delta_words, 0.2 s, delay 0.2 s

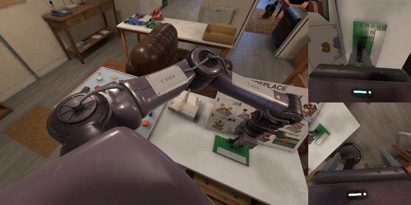R 514 284 -77, 3 100 1, 51 -1 -86, 110. L 389 588 238, 0 100 1, -42 0 -91, 14. Base. Head 54 50. Camera 636, 0 77 64, 100 0 0

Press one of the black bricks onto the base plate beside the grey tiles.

R right 0 L left 2 away 2 close 14 B500500500 E500500
